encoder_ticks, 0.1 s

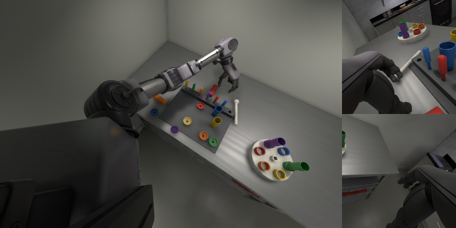R joints -9 120 130 72 -39 61, 486 -386 1139, 0 0 -100, 100 0 0, 96, tips 15 -12 123, 26 105 124, 5 106 125, -16 106 122, -40 102 103. L joints 39 39 68 77 -97 -48, 556 440 946, -11 -24 -96, -65 75 -12, 53, tips 15 -13 125, 24 -81 126, 5 -81 125, -11 -40 66, -27 -38 59. Torso joints 680. Base. Head 81 66. Camera 169 59 1530, 6 40 -91, 99 -15 0
1945,3413,3522,2870,1603,2743,96,15,-12,123,26,105,124,5,106,125,-16,106,122,-40,102,103,2492,2490,2824,2920,942,1499,53,15,-13,125,24,-81,126,5,-81,125,-11,-40,66,-27,-38,59,680,0,0,2048,2975,2799

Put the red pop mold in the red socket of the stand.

1945,3414,3522,2871,1604,2743,96,15,-12,123,26,105,124,5,106,125,-16,106,122,-40,102,103,2572,2491,2666,2864,885,1484,53,15,-13,125,23,-82,126,5,-81,125,-12,-40,66,-27,-38,59,680,0,0,2048,2975,2799
